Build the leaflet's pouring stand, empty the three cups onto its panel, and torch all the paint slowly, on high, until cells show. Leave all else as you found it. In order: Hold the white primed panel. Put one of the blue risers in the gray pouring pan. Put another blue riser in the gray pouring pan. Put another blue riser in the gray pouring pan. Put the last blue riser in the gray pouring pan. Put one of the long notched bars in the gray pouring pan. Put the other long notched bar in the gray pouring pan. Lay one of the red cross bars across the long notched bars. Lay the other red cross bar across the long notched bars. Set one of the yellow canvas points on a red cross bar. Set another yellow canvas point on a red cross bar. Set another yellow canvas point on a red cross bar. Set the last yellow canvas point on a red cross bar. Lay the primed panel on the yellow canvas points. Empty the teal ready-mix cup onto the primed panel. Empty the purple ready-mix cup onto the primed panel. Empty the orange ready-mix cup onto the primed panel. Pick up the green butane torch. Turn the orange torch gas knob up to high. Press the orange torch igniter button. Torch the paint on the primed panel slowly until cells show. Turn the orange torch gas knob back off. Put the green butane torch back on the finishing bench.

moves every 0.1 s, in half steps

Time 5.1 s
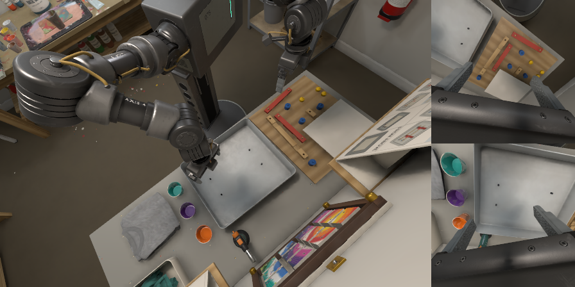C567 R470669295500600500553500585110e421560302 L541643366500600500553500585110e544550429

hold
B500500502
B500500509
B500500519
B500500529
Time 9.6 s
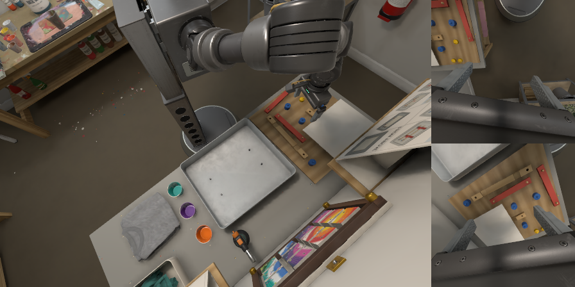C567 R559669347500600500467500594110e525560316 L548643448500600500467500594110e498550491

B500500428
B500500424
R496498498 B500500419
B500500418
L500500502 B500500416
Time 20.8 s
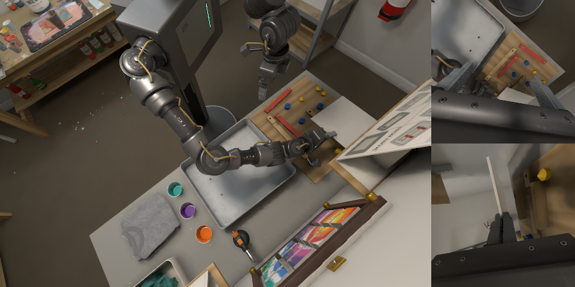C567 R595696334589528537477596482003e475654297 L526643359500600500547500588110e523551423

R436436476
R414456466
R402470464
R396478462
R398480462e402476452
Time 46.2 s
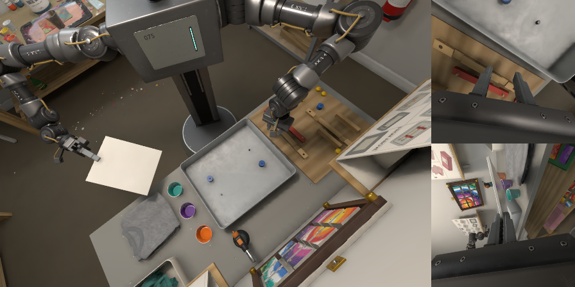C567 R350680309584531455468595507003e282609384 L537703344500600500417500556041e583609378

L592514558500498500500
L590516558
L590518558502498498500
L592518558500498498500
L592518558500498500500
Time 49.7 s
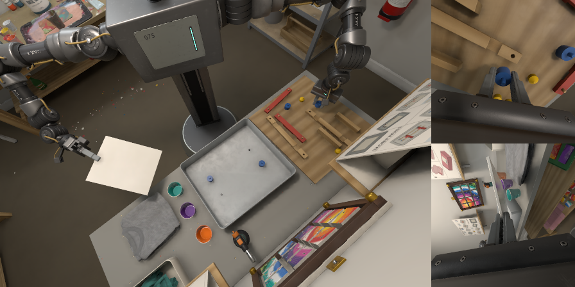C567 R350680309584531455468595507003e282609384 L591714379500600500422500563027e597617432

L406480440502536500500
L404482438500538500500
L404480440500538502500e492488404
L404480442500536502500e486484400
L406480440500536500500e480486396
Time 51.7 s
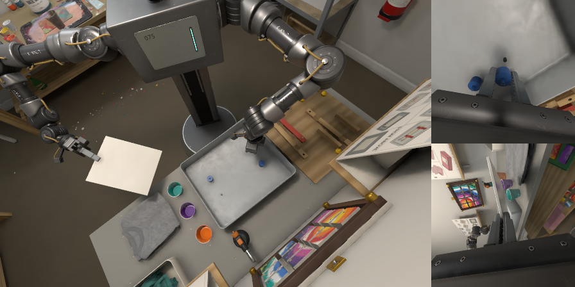C567 R350680309584531455468595507003e282609384 L513719329500600500529500596027e561620352

hold
hold
L492506504
L482512508
L480518508
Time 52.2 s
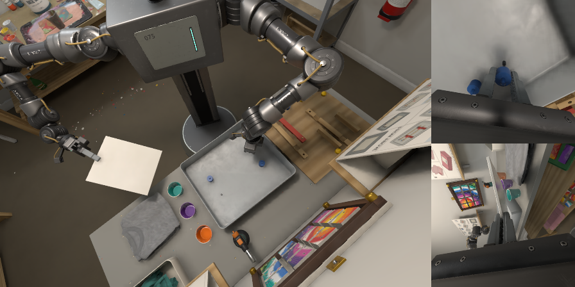C567 R350680309584531455468595507003e282609384 L511720330500600500529500596027e559621352

L486522504
L494526502
L500526502
L502522500
L500518500
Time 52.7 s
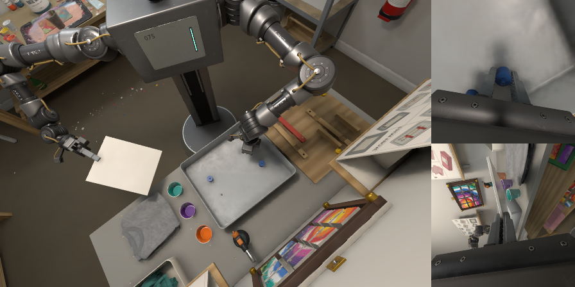C567 R350680309584531455468595507003e282609384 L510726331500600500529500596027e558626351

hold
hold
hold
L500502500500500500513
hold
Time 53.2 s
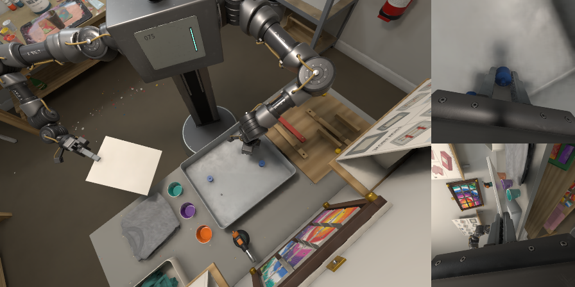C567 R350680309584531455468595507003e282609384 L509727331500600500529500596028e557627351

hold
hold
L502496500
L502484502
L500466500
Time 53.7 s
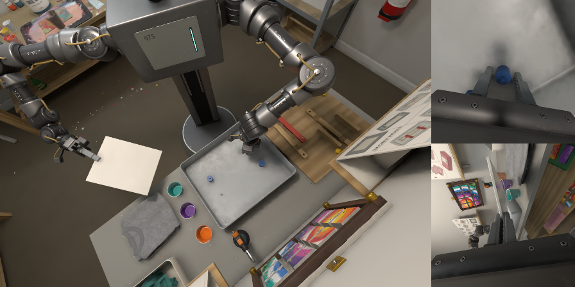C567 R350680309584531455468595507003e282609384 L510726331500600500529500596040e558626351

L498438500500494500500
L502414502500486500500
L512404510500474500500
L528412522500464500500e532430526
L552444540500462500500e546440542
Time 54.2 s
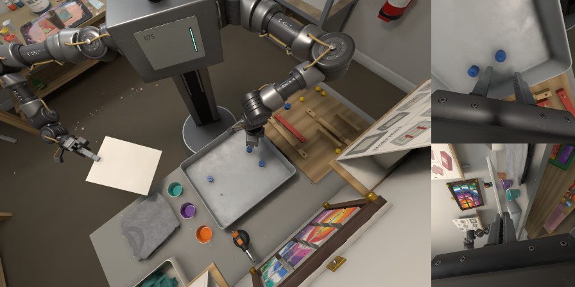C567 R350680309584531455468595507003e282609384 L513704334500600499509501600040e563612354

L574478558502462500500e566466562
L584498568502462502500e574492578
L588502568500462500500e578496588
L588506566500464500500
L586510564502464500500
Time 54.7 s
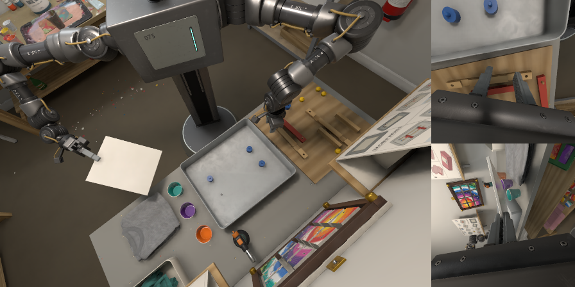C567 R350680309584531455468595507003e282609384 L533703349500600499478500598040e581607374

L586520564502462500500
L586526562500462500500
L582528564500464498500
L576528568500464498500
L560528580500462500500
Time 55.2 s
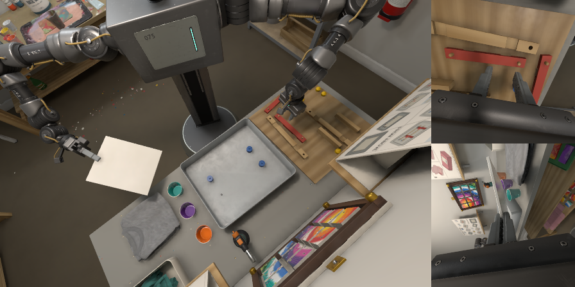C567 R350680309584531455468595507003e282609384 L556710368500600500444500583040e594613403

L540524588500464500500
L522520584500468500500
L510514568500474500500
L504508548500484500500
L500504528500490498500
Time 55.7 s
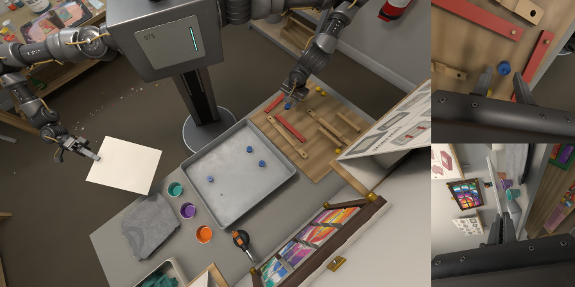C567 R350680309584531455468595507003e282609384 L560714386500600500427500568040e597617425

L500502512
hold
hold
L500516500
L502530502
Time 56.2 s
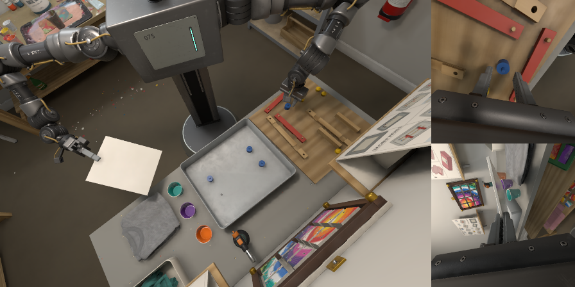C567 R350680309584531455468595507003e282609384 L560717387500600500426500567040e597618426

L502542500
L500542500
L500536500
L500526500
L500514500
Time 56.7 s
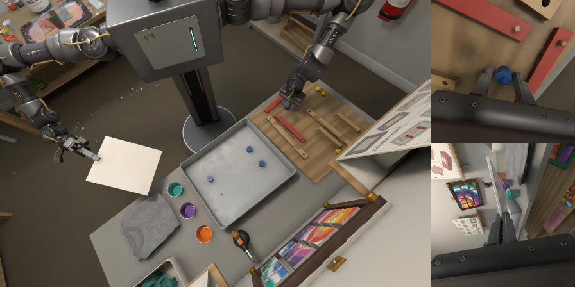C567 R350680309584531455468595507003e282609384 L561726387501600500426500567040e597621422

hold
L500500500
L500500500500500500460
hold
hold
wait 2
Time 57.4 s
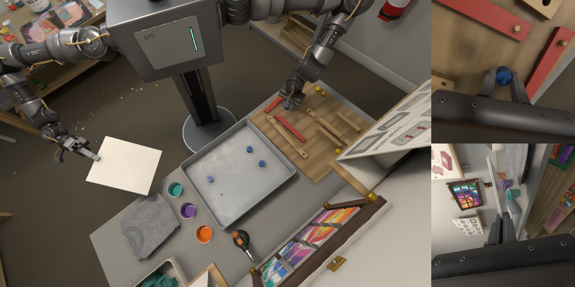C567 R350680309584531455468595507003e282609384 L561726387501600500426500567026e597622422

hold
L500498500
L500484500
L500466500
L498446500
L494436496
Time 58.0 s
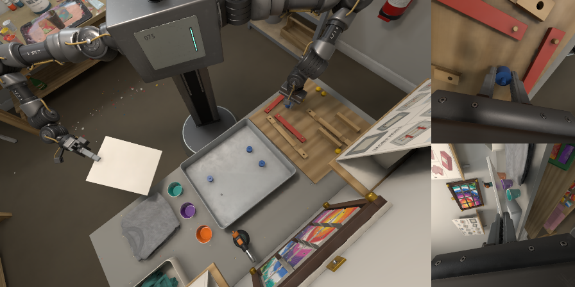C567 R350680309584531455468595507003e282609384 L560719387500600500426501567026e597619425

L476444472502498500500
L456458444502494500500
L440470424502492500500
L434474416500492500500
L430474414500492500500
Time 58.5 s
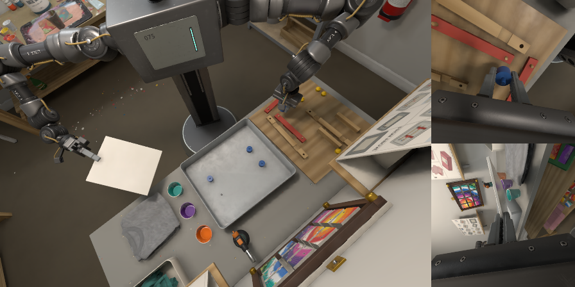C567 R350680309584532455468595507003e282609384 L549709372501600500422500563026e594616404

L430474416500492502500
L430478416500492502500e446470382
L430482412498492500500e440462386
L432486410498492500500e434470396
L430492412500492500500
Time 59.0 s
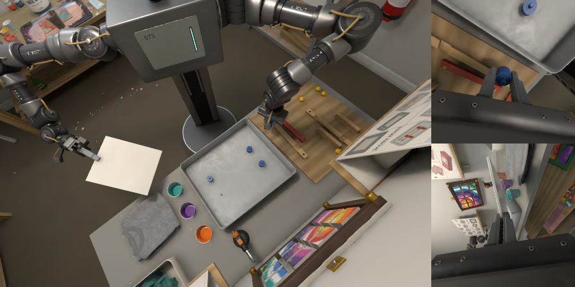C567 R350680309584531455468595507003e282609384 L533704352500600500418500558026e580609373

L430498414500492500500
L432504416500492500500
L432510414498492502500
L432516414498492500500
L432522414498492500500
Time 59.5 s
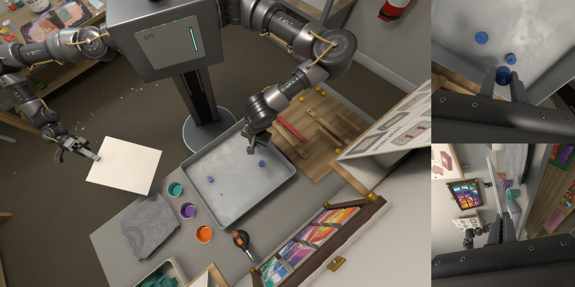C567 R350680309584532455468595507003e282609384 L513705327500600501414500551026e561610352

L432524414498492500500e414516442
L432526416498492500500
L432526416498492500500
L432526416500492500500
L434526416500492500500
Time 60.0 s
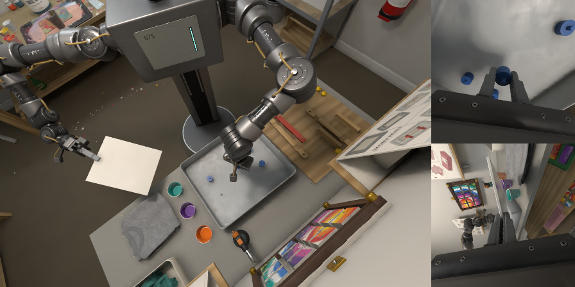C567 R350680309584531455468595507003e282609384 L495712304500600501410500544026e537616339

L436526416498492500500
L438526418498492500500
L444520428498494500500
L456518442498496500500
L470512458498496500500
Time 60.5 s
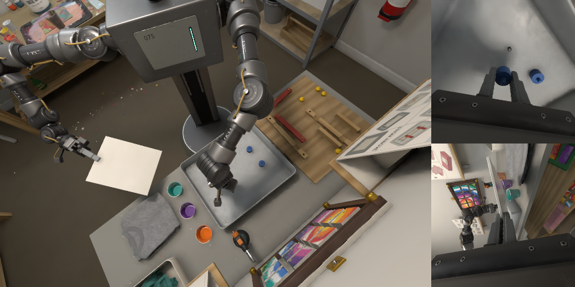C567 R350680309584531455468595507003e282609384 L479718285500600501408499539026e508623333

L484508476
L494502488
hold
hold
hold
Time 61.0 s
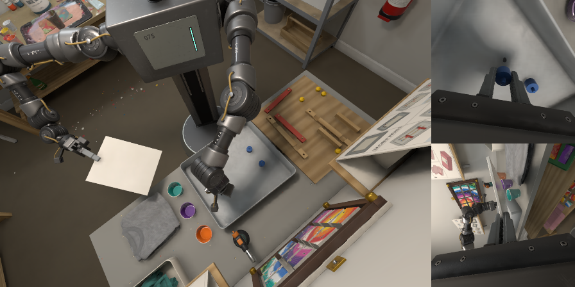C567 R350680309584531455468595507003e282609384 L477719281500600500407500537026e501625333

L498508492
L494516482
L492522482
L494522486
L498522494
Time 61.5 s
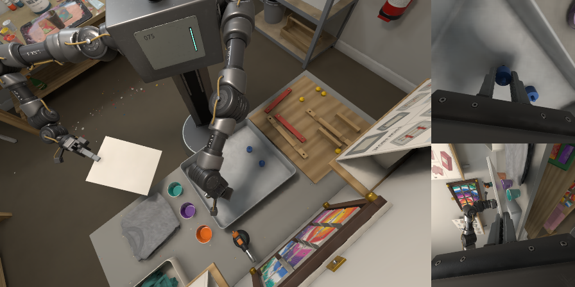C567 R350680309584531455468595507003e282609384 L475723278500600501407499537026e491631334

L500522498
L502522500
L500518500
L500510500
hold
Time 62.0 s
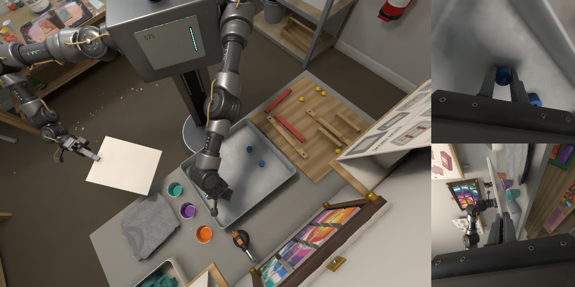C567 R350680309584531455468595507003e282609384 L475727278500600500407500537026e487636336

hold
hold
hold
L502502500500500500514
hold
hold
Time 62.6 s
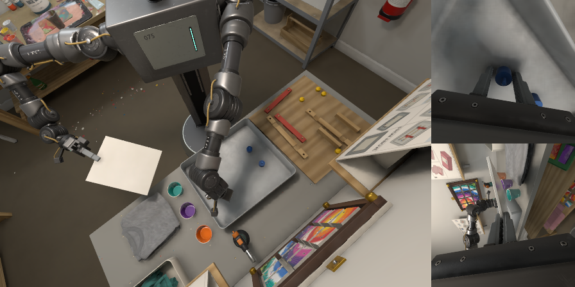C567 R350680309584531455468595507003e282609384 L475728278500600500407500538040e487636336

L500500500
L500496500
L500482502
L506466504500498500496
L524450516500494500500
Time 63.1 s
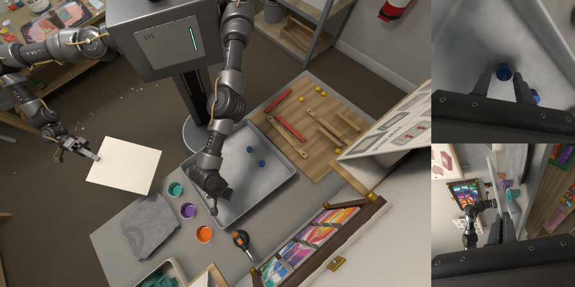C567 R350680309584531455468595507003e282609384 L476723278500600500407500537036e490632335

L546438530500490500500
L570444544500484500500
L586462558500478500500
L592472566500476502500e644460522
L594476568502476502500e628458530
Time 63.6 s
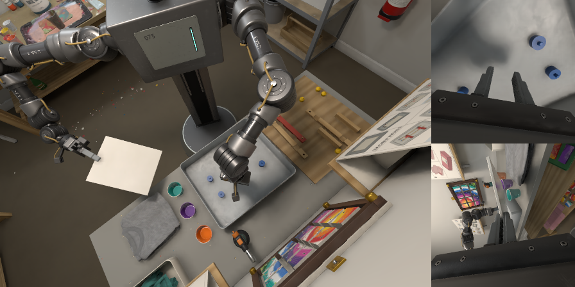C567 R350680309584531455468595507003e282609384 L496712291500600499402500521036e526620335

L594476570502476500500e618470538
L596478568502476500500e610472546
L596478566502476500500e602466550
L594478566502476500500e596470556
L594480568502478500500e594480564
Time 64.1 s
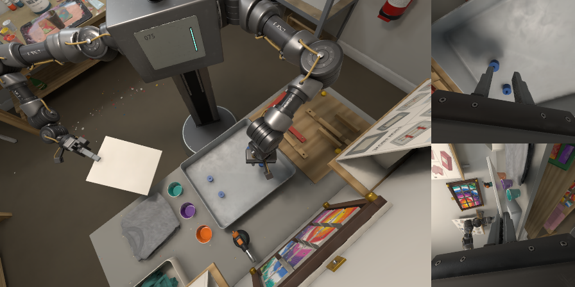C567 R350680309584531455468595507003e282609384 L520706309500600499400500499036e555612348

L594480566502478500500e588482568
L596486566502476500500
L596492566502476500500
L596500568500476500500
L594502566500476500500
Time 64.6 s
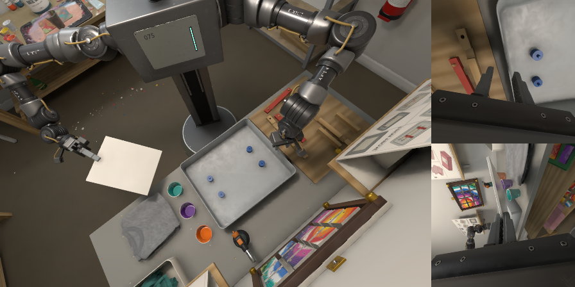C567 R350680309584531455468595507003e282609384 L545703326500600500402500478036e576609368

L596508566500476500500
L594514564502478500500
L592520564502478500500
L594522566500476500500e538508586
L592524566500476500500
